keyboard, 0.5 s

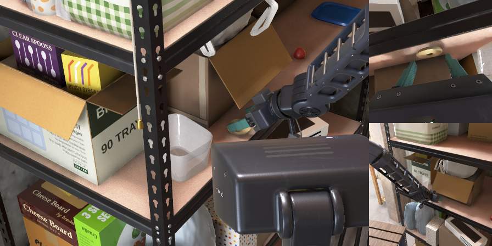R 113 890 1201, -62 63 48, -61 0 -79, 68. Camera 920, -2 60 80, 100 3 0

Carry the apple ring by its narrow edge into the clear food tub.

> a3 f10 w1
